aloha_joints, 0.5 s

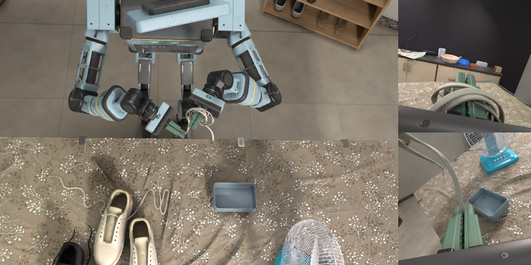R joints 85 16 -41 110 -124 63 19, 551 60 305, 43 84 -33, 83 -52 -22, 3. L joints 92 30 -37 123 -158 61 41, 591 89 458, 88 -47 9, -47 -88 -1, 2. Torso joints 373. Camera 1219 -3 1694, -44 8 -90, 2 100 8
[1.604, 0.518, -0.649, 2.153, -2.765, 1.057, 0.718, 0.02, 1.477, 0.274, -0.711, 1.928, -2.159, 1.093, 0.328, 0.02, 0.373]

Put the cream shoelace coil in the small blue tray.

[1.595, 0.516, -0.646, 2.154, -2.780, 1.045, 0.721, 0.05, 1.581, 0.353, -0.816, 1.868, -2.062, 0.934, -0.306, 0.00, 0.373]
